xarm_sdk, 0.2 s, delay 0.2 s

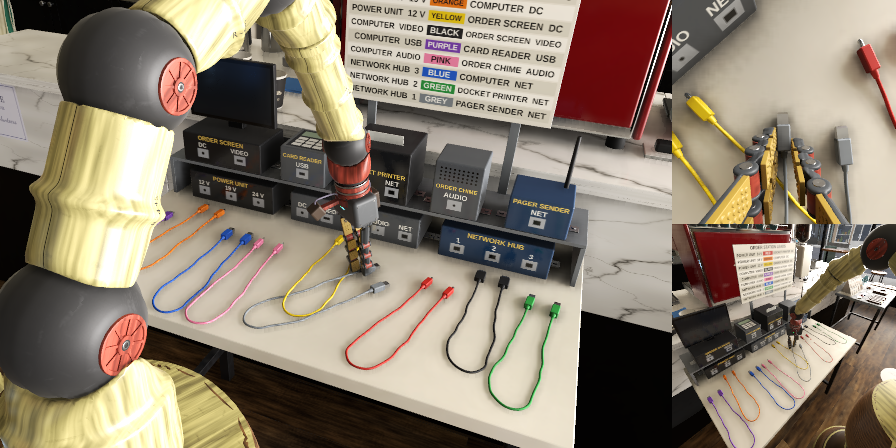R 652 196 24, 18 -5 -98, -27 -96 0, 14. Base. Camera -83 -434 682, 62 60 -51, 71 -70 3
arm.set_servo_cartesian([651.8, 196.4, 24.1, 179.8, -10.8, -15.8])
arm.set_gripper_position(90)
base.move(0.0, 0.0, 0.0)

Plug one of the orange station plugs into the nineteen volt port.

arm.set_servo_cartesian([651.1, 198.5, 42.0, 179.7, -10.7, -13.8])
arm.set_gripper_position(0)
